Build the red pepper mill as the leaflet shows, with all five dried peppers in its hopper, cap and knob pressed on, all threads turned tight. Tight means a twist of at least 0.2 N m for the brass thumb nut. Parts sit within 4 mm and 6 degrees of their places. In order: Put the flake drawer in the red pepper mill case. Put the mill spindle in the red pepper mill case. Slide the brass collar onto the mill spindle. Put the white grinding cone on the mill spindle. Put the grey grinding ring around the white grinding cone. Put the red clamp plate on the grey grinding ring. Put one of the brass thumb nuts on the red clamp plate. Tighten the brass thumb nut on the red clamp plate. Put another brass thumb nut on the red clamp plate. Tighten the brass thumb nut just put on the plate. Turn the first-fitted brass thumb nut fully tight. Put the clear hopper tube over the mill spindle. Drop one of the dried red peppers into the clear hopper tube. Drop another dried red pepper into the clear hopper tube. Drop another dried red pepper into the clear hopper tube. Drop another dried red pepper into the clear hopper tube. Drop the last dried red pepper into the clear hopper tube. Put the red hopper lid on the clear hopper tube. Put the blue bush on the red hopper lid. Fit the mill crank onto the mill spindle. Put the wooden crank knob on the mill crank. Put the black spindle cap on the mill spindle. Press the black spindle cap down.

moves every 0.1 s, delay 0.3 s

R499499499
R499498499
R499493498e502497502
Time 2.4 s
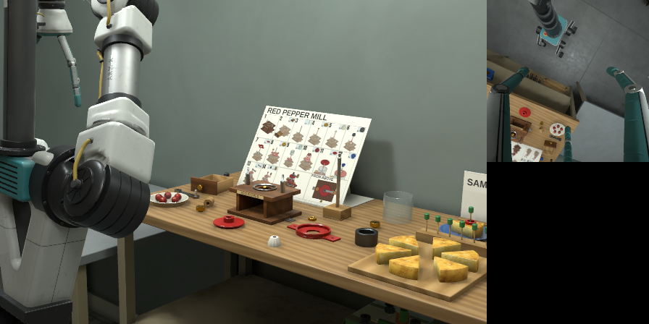C513 R393549633500600500431500572175t500404700i583548700m417548700e446498561

R499487498e501491501
R499480498e500483500
R498475498501500500500e500478499
R499469498e500477500
R499466498e499477501
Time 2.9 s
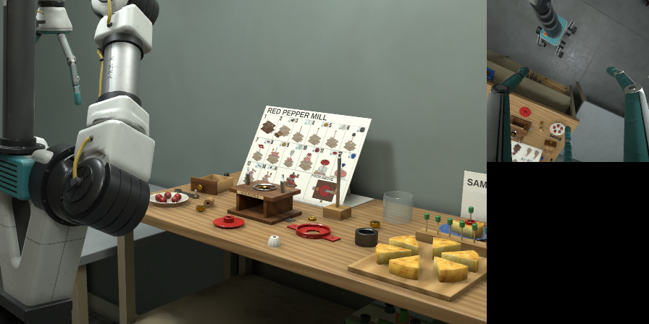C513 R393548633500600500431500572175t500404700i583548700m417548700e446497561

R498466498501500499500e497476499
R496467496e495473497
R495467495501500499500e494471496
R495469495501500499500e496471496
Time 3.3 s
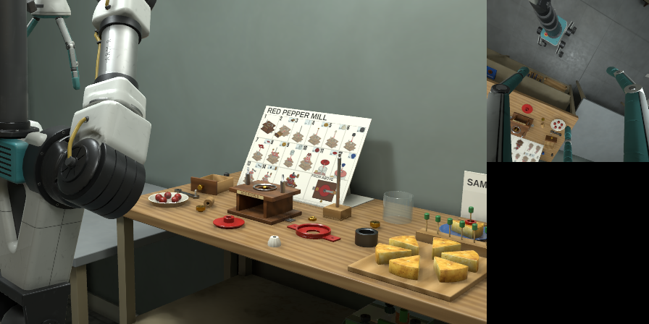C513 R392538633500600501431499572175t500404700i583548700m417548700e445489561

R496470496501500499500e496471496
R497470497501500499500e496471496
R497470497e497471496
R497470496e498471497
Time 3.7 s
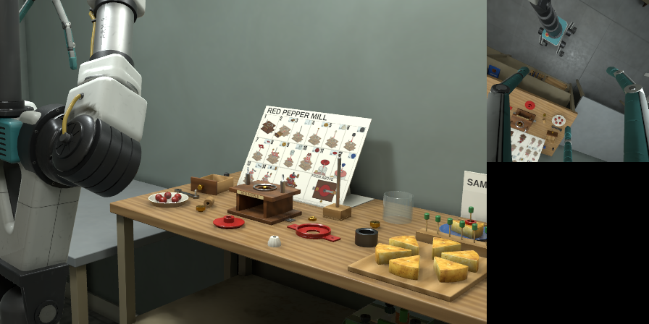C513 R391527632501600502431499572175t500404700i583548700m417548700e444480560

R498470497501500499500e498471497
R498470497e498472498
R498471498e498472498
R498471497e499472499
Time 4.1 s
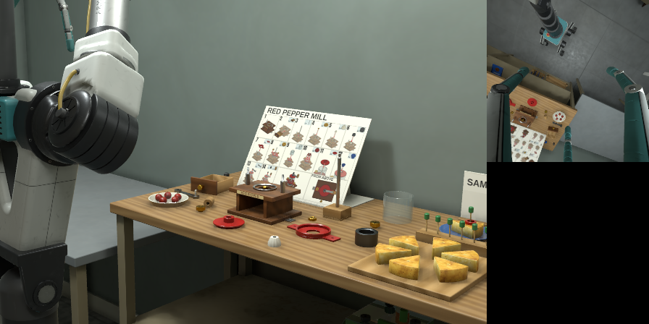C513 R390518631502600503431499572175t500404700i583548700m417548700e442470559

R498471498e499472499
R499470498e499472499
R499471498e499472499
R499472498e500473499
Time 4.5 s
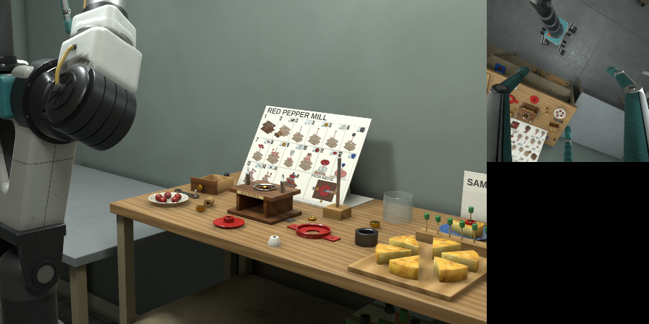C513 R390508631502600503431499572175t500404700i583548700m417548700e442461558

R499475498e501473500
R499480498e503475500
R499487499e503482500
hold
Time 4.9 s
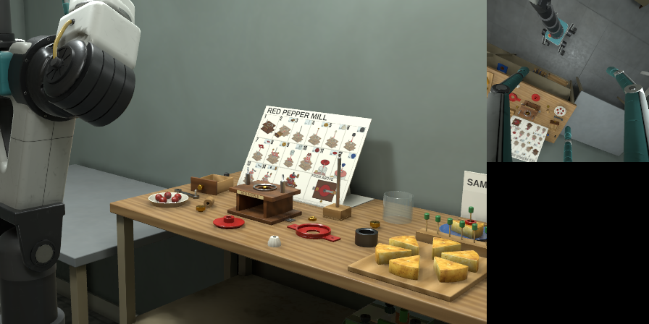C513 R390499630502600503431499572175t500404700i583548700m417548700e441451557

hold
hold
hold
B502501502
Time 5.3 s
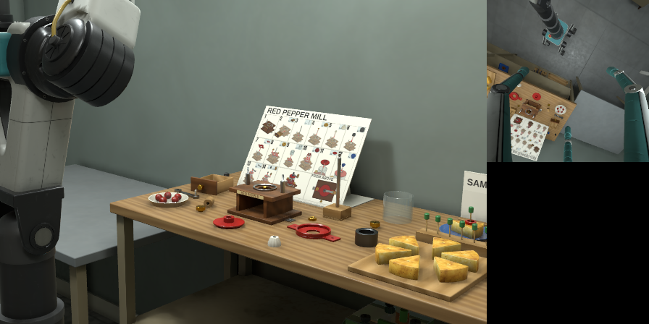C513 R390494630502600503431499572175t500404700i583548700m417548700e442445557

B507506509
B515515520
B523523532
B530530541
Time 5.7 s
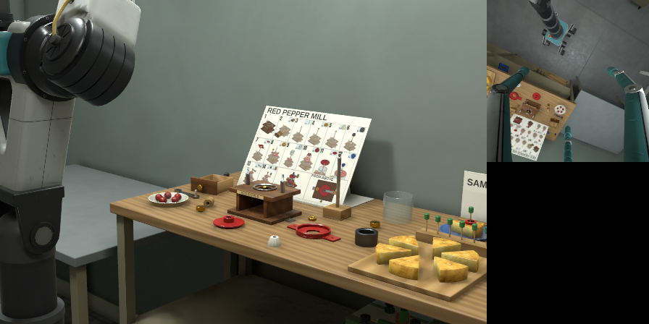C513 R389493630502600504430499572175t500404700i583548700m417548700e442444558

B536537549
B541542556
B544544561
B545545563
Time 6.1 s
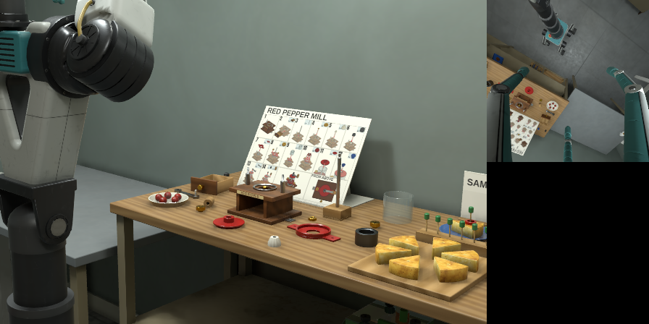C513 R380493643502600504423499564175t500404700i583548700m417548700e438445575

B545545563
B544544561
B542542558
B537538552
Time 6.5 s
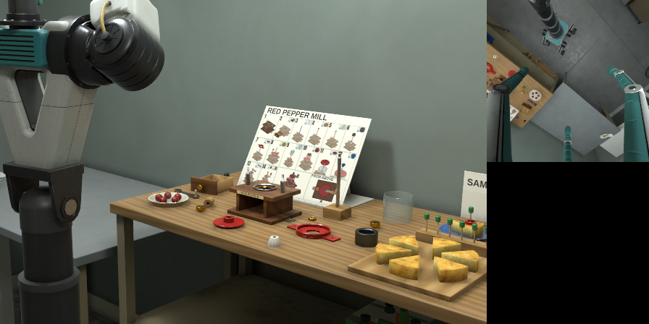C513 R356494665501600504412499548175t500404700i583548700m417548700e427445607

B532532544
B525525535
B518517525
B510509514
